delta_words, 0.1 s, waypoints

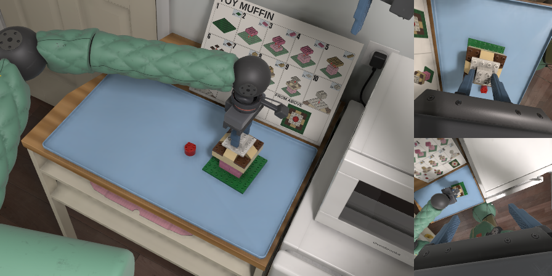R 315 499 579, 0 100 0, 79 0 -62, 110. L 129 944 728, 0 100 0, -56 0 -83, 38. Camera 1079, 4 79 61, 100 -5 0

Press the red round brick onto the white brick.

R right 0 tipaway 0 L left 1 up 18 away 1 cw 1
